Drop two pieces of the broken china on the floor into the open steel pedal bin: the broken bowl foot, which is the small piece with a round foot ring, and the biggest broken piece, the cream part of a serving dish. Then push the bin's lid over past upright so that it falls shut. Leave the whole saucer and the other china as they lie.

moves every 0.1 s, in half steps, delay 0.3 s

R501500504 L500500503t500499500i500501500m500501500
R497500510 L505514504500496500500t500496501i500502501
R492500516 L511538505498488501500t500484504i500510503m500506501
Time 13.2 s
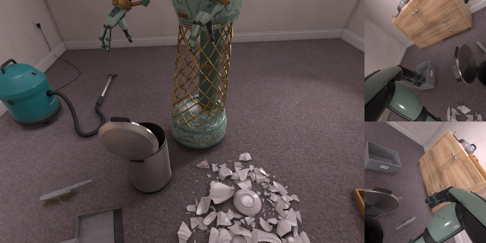C543 R444568428500600500431500427080t513490603i518589604m503590605e449497493 L516562406500600500568500573081t513510603i518411604m503410605e531473452

R487500524 L519564506498480501500t500498501i500502501m500503500
R482500530 L525584504497474500500
R480500537 L528594505494470499500
R477500541 L532596507496468501500
R475498545 L535596507497468500500e468612434
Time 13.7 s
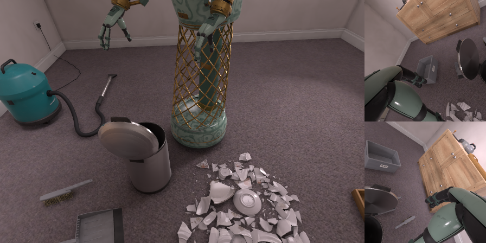C543 R441568432500600500431500427080t513490603i518589604m503590605e446495497 L520575407499600499557501582076t513504605i518416606m504414605e522482441

R475500545 L535596507497468500500
R474500546 L533596511494468499500
R474500546 L534596513494466499500
R474500546 L536594516497464500500
R475500545 L537590520497464500500
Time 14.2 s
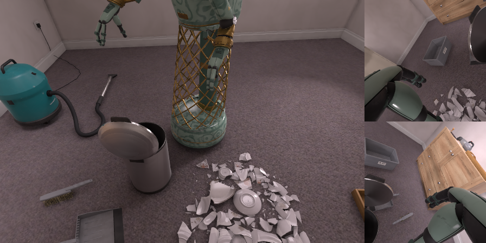C543 R434568443500600500431500427080t513490603i518589604m503590605e441491505 L529602408500600495530505595080t513507604i518414605m504414605e515513423

R474502546 L537584525496466501500
R474502546 L537580528497466500500
R475500545 L538576529497464500500
R474500546 L538570532497464500500
R475502545 L537566535497466500500
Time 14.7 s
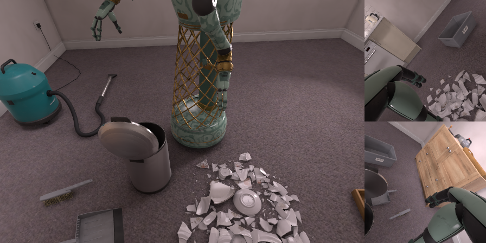C543 R426568456500600500431500427080t513490603i518589604m503590605e436490516 L540629414502600492493508599080t513507604i518414605m504414605e519541421

R477500541 L538564537497466500500
R480500537 L536562536496466501500
R483502532 L534560534496468501500
R486500525 L531550530498472501500
R490500520 L523536523500480500500
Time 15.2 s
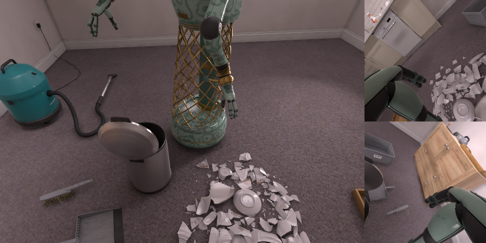C543 R420568466500600500431500427080t513490603i518589604m503590605e433489527 L550646422505599489464512592080t513507604i518414605m504414605e526560428

R495500513 L514522512500488500500
L505510507
hold
L500500500500500500500
hold
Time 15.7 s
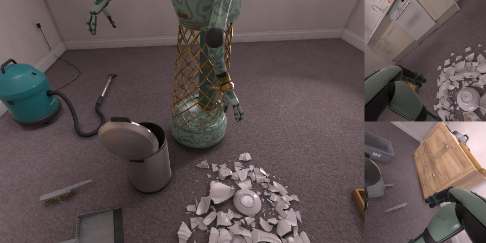C543 R417568471500600500431500427080t513490603i518589604m503590605e432490531 L555655427507599489449513585080t513507604i518414605m504414605e530567434

hold
hold
R501500504
hold
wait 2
R501502502
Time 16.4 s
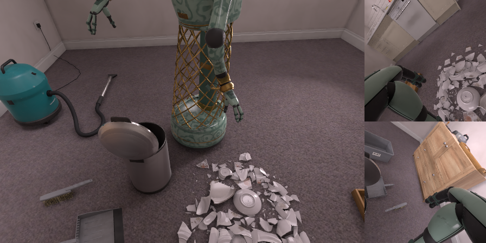C543 R417568471500600500431500427080t513490603i518589604m503590605e432490532 L555655427507599489449513585080t513507604i518414605m504414605e530567434

R501506502 L501506502
R501512502e497516500 L501514502e496514501
R501520502e500524500 L500520500e494520499
R501526502e500528497 L500524500e498526497
R503530500e500532497 L501530502e499530498
R503536500e500538497 L501538502e500538500
R501544502e498544497 L500544500e500542503
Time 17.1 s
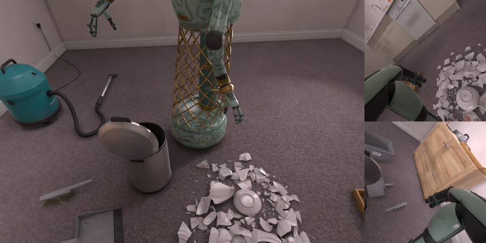C543 R417572471500600500431500427080t513490603i518589604m503590605e432494532 L555658427507599489449513585080t513507604i518414605m504414605e530572434

R501548502e495548493 L500548500e501544504
R501550502e495548493 L501550502e502546506
R501546502e497546495 L501546502e501544504
R501540502e499542498 L500540500e500540500
R501538502e500540497 L500538500e499538498
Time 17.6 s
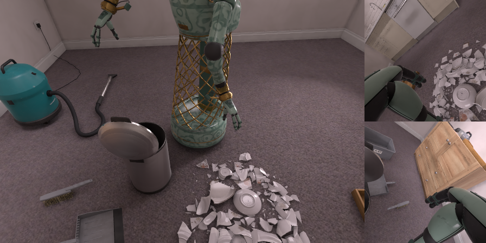C543 R417584471500600500431500427080t513490603i518589604m503590605e431506531 L555670427507599489449513585080t513507604i518414605m504414605e530584435

R501538502e500540497 L500538500e499538498
R501540502e500540497 L501540502e500540500
R501542502e499542496 L501542502e500540500
R501540502e500540497 L500538500e499540498
R501540502e500540497 L500540500e499540498
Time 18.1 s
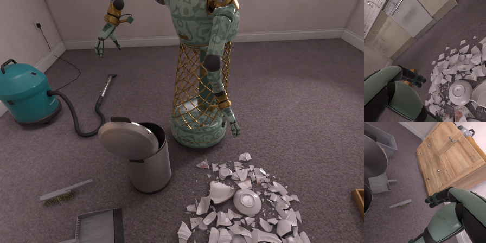C543 R417595471500600500431500427080t513490603i518589604m503590605e431518531 L555682427507599489449513585080t513507604i518414605m504414605e530595435

R501538502e500540497 L500540500e499540498
R503540500e499542498 L501540502e500540500
R503540500e499542498 L501540502e500540500
R501540502e500540497 L500540500e499540498
R501542502e500542497 L500542500e500540500
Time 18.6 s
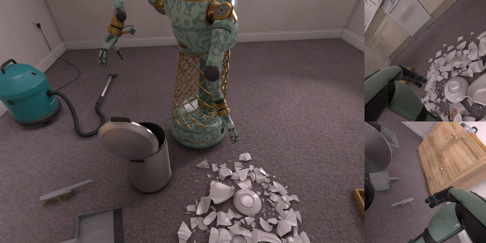C543 R417608471500600500431500427080t513490603i518589604m503590605e431529531 L555694427507599489449513585080t513507604i518414605m504414605e530606435

R501540502e499542498 L500540500e500540500
R501538502e499540498 L501538502e500538500
R501538502e500538497 L501538502e500538500
R501538502e500540497 L500538500e500538500
R501538502e500540497 L500538500e499538498
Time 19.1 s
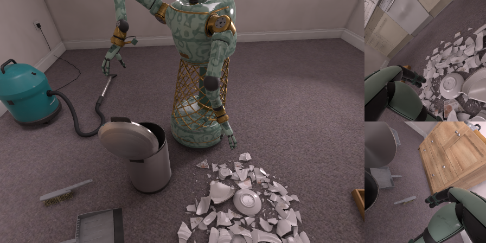C543 R417618471500600500431500427080t513490603i518589604m503590605e431540531 L555705427507599489449513585080t513507604i518414605m504414605e530618435

R501542502e499542496 L500542500e498542501
R501542502e500542497 L500542500e500542500
R501542502e499542498 L501542502e500542500
R501538502e500542497 L502540499e499540498
R501540502e500542497 L500540500e499540498
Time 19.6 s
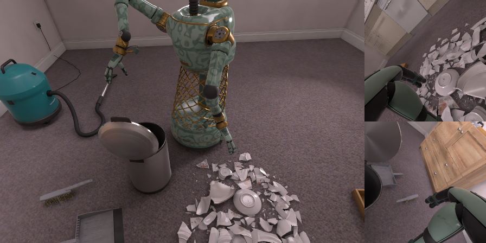C543 R417629471500600500431500427080t513490603i518589604m503590605e431551531 L555716427507599489449513585080t513507604i518414605m504414605e530629435

R500542500e499542496 L500540500e500540500
R500542500e498542497 L500540500e501540502
R501536502e499540498 L501538502e500538500
R501536502e502538499 L501538502e499538498
R501540502e500542497 L500540500e500540500
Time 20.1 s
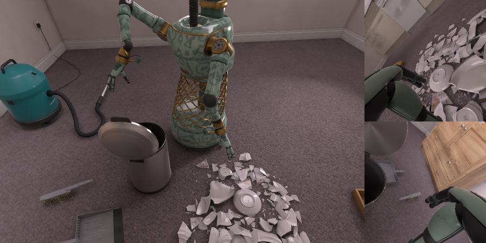C543 R417641471500600500431500427080t513490603i518589604m503590605e431563531 L555727427507599489449513585080t513507604i518414605m504414605e530640435

R501542502e498542497 L500542500e500540500
R501540502e499542496 L500540500e500540500
R500538500e500540497 L500538500e499540498
R500540500e500542497 L500540500e500540500
R503542500e498542497 L500542500e500542500
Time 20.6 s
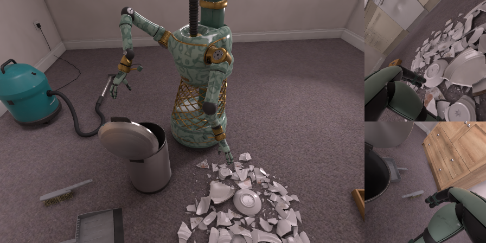C543 R417652471500600500431500427080t513490603i518589604m503590605e431574531 L555738427507599489449513585080t513507604i518414605m504414605e530651435

R503540500e499542498 L500540500e500540500
R501536502e502538499 L500536500e499538498
R500530503e504534499 L500530500e497534495
R501524502e506528501 L500524500e497528492
R500518500e502522499 L501518502e499520496
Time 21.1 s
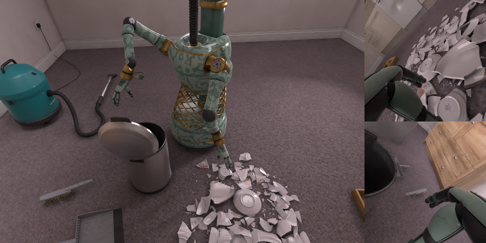C543 R418663471500600500431500427080t513490603i518589604m503590605e431585531 L555749427507599489449513585080t513507604i518414605m504414605e530662435

R500512500e500514497 L501512502e500512500
L500506500
hold
hold
hold
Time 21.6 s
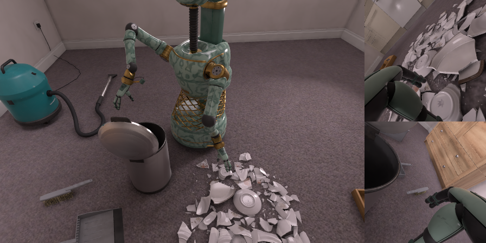C543 R417668471500600500431500427080t513490603i518589604m503590605e432590532 L555754427507599489449513585080t513507604i518414605m504414605e530667433

L507518495500502500500
L512534489
L513538488500502500500
L513536491
L508530494500502500500
L505522497
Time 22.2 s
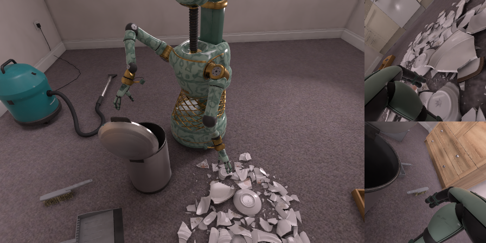C543 R417668471500600500431500427080t513490603i518589604m503590605e432590532 L557759426507599489450513586080t513507604i518414605m504414605e532671437

L503518498
L502520499
L500520500
L500516500
L498510501
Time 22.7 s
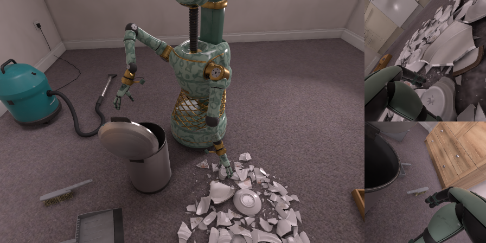C543 R417668471500600500431500427080t513490603i518589604m503590605e432590532 L558766424507599489451513586080t513507604i518414605m504414605e536675443

L500508503
hold
hold
Lt501498501
hold
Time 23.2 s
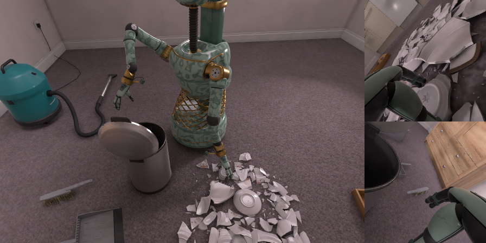C543 R417668471500600500431500427080t513490603i518589604m503590605e432590531 L559769424506599490451512586081t512508604i518414605m504414605e537676444

Lt501499500i500503500m500505500
Lt501500500
Li500503500m500505500
Lt501501500i500504500m500505500
Lm500505500
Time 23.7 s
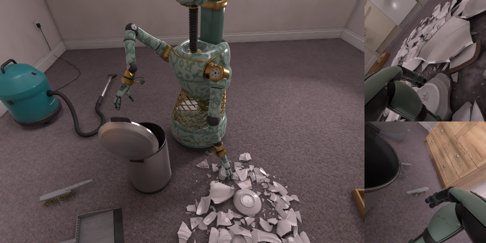C543 R417668471500600500431500427080t513490603i518589604m503590605e432590531 L559769424506599490451512586078t512508604i518417606m504416605e537676444

Li500504500m500505500
Li500503500m500505500
Li500503500m500505500
Li500503500m500505500
Li500503500m500499500
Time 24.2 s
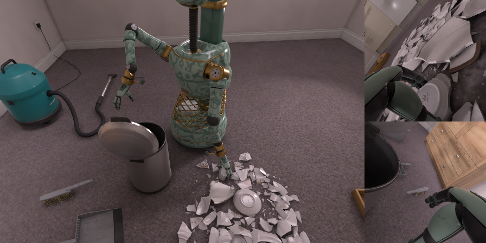C543 R417668471500600500431500427080t513490603i518589604m503590605e432590531 L559769424506599490451511586072t512508604i518423606m504424605e537676444

Li500503500m500499500
Li500503500
Li500503500
Li500503500
Lt500496501i500500499m500501500
Lt500489503i500504500m500503500
Lt501482503i500508500m500505499
Lt501480503i500510500m500506499
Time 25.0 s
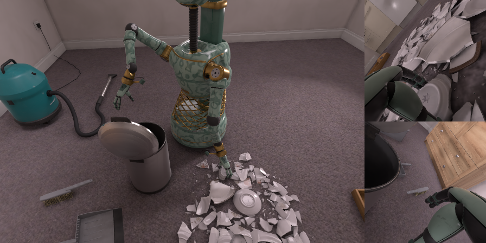C543 R417668471500600500431500427080t513490603i518589604m503590605e432590531 L559769424506599490451511586070t512509604i518428605m504425605e537676444

L500502503
L500492500t501480502
L500478500
L500466500t500483502i499510499m500507500
L500460500497500500500
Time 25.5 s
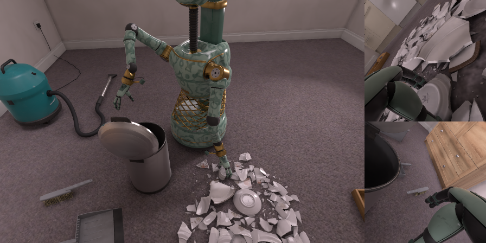C543 R417668471500600500431500427080t513490603i518589604m503590605e432590531 L558768424506599490451511586066t513505605i518428606m504426605e536676443

L500462500
L500470500
hold
L500496500
hold
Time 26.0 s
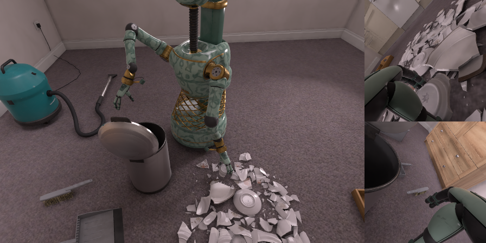C543 R417668471500600500431500427080t513490603i518589604m503590605e432590532 L558759424506599489451513586065t513505605i517428605m503426606e533669435

hold
L492478496
L480452492
L467432489
L457418484
L451410483498502501500
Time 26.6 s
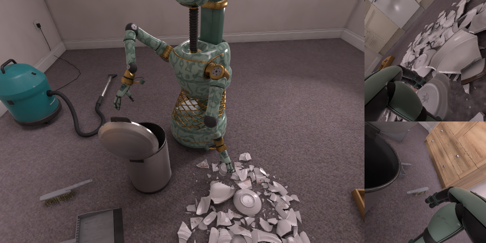C543 R417668471500600500431500427080t513490603i518589604m503590605e432590532 L557754424507599489451513586065t513505605i517428605m503426606e530665431

L447410484
L440414489498504501500
L435418495497506502500t499483502
L432420497495508503500
L430420498495510503500
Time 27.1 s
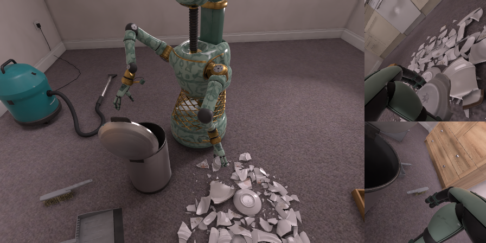C543 R417668471500600500431500427080t513490603i518589604m503590605e432590532 L544731420506599488452513587065t513505605i517428605m503426606e521643421

L427422501495510503500
L425424502495510503500
L425426505495510503500
L425426505495510503500
L425428505496512505500
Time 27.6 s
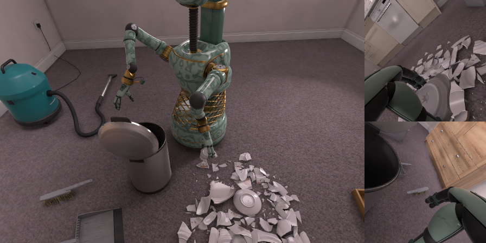C543 R417668471500600500431500427080t513490603i518589604m503590605e432590532 L524709419502599485458515590065t512505605i517428605m503426606e513621423

L423430506496512505500
L421432507496512505500
L420434508496512505500
L417438508496514505500
L413442508495514506500
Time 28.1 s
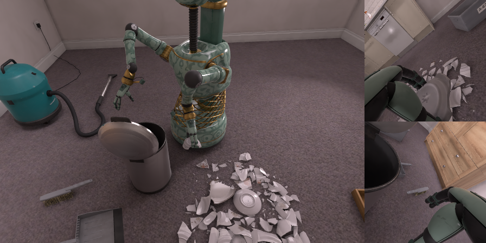C543 R417668471500600500431500427080t513490603i518589604m503590605e432590532 L503688421497598481467517593065t512505605i517428605m503426606e510601432

L408450509493514505500
L407460510495516503500
L402476511498518504500
L400494512500518503500
L402514514500518503500
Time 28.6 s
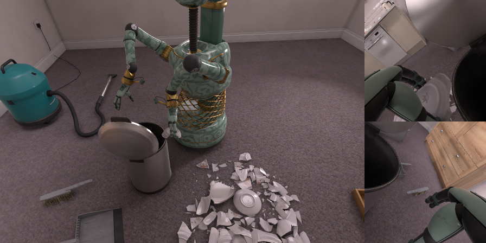C543 R417668471500600500431500427080t513490603i518589604m503590605e432590532 L478673423491597477479520596065t512505605i517428605m503426606e508593441

L404532514500518503500
L424554510500514503500e457576509
L446568507500510503500e468590493
L473564504500506503500e482578488
L496552501
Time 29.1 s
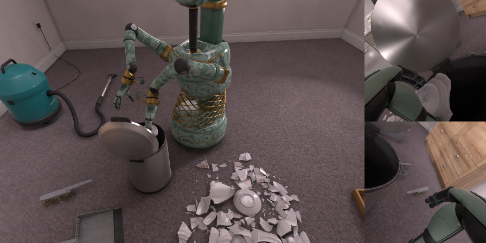C543 R417668471500600500431500427080t513490603i518589604m503590605e432590532 L450675427486597479494521598065t512505605i517428605m503426606e496606446

L503530498
hold
L503502500
hold
hold
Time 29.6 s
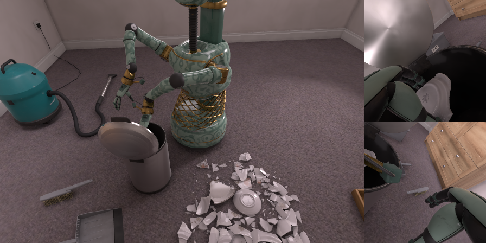C543 R417668471500600500431500427080t513490603i518589604m503590605e432590532 L445688427485597479498521598065t512505605i517428605m503426606e493618445

hold
Lt500484502i500511500
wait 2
Lt500492502i500505500m500503500
Lt500499500i500500499m500501500
Lt500501500i500498500m500498500
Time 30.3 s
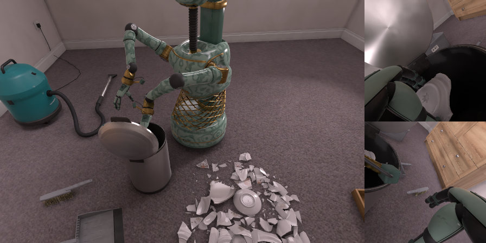C543 R417668471500600500431500427080t513490603i518589604m503590605e432590532 L445688427484597479498521598065t512505605i518428606m503426606e493618445

Lt500502500i500497500m500497500
Lt500503499i500496500m500496500
Li500495500m500494500
L503500500t501500500i500490500m500492500
Lt501498501i500492500
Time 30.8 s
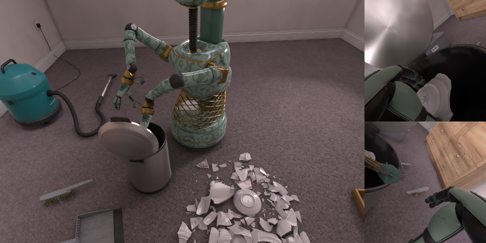C543 R417668471500600500431500427080t513490603i518589604m503590605e432590532 L445688427484597479498521598070t512508604i518426605m503424606e493618445

Lt501496501
hold
hold
hold
L502474499t500496500i500504500m500503500
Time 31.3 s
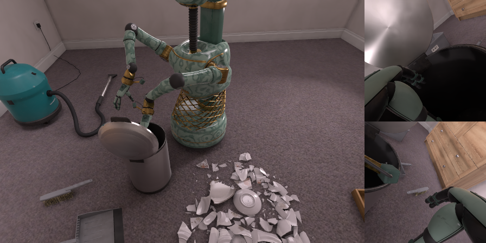C543 R417668471500600500431500427080t513490603i518589604m503590605e432590532 L445688427484597479498521598078t513506604i518416605m503415606e493618445

L506448498t500488500i500512500m500511500
L525430494501494502500t500488500
L550426487503486505500t500489500i500510500m500511500
L574442479505478507500t500489500i500511500m500512500
L592464474506472508500t500488500i500511500m500512500
L601486470507470510500t500489500i500511500m500512500
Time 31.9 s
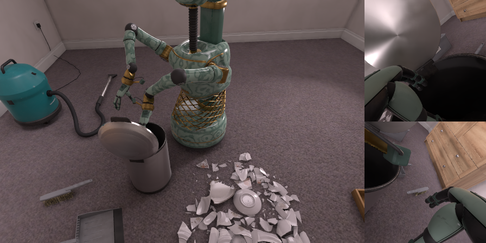C543 R417668471500600500431500427080t513490603i518589604m503590605e432590532 L449676426484597480494520598056t513495605i518427606m503425606e499606441

L603506468507470513500t500498499i500502499m500502499
L601524470507472513500t500493499i500506499m500503499
L600538471508472511500t500499500i500501500
L595548471508470511500t500495499i500505499m500504499
L593554473507470510500t500499500i500501500m500503500
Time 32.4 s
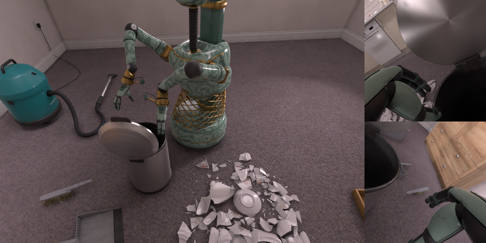C543 R417668471500600500431500427080t513490603i518589604m503590605e432590532 L474671419479596481468512594031t513483604i518439605m503438605e516598430

L590556475507470510500t500496500i500503500m500501500e551540461
L589558476507470510500t500501501i500499501m500501501
L587560474507470510500t500496500i500502500m500501500
L586560476507472510500t500502500i500499500
L584560477507472510500
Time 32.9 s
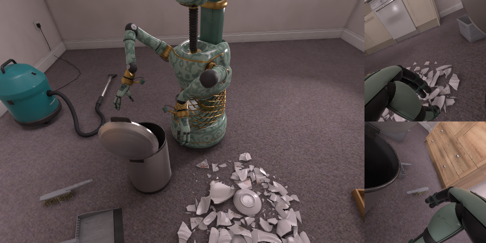C543 R417668471500600500431500427080t513490603i518589604m503590605e432590532 L502686410473594481441499581023t513478604i518443605m503441605e531606419

L584562477507470510500
L583562475507470510500m500499500
L583562475507472510500
L583560478505472511500
L583560478505472511500
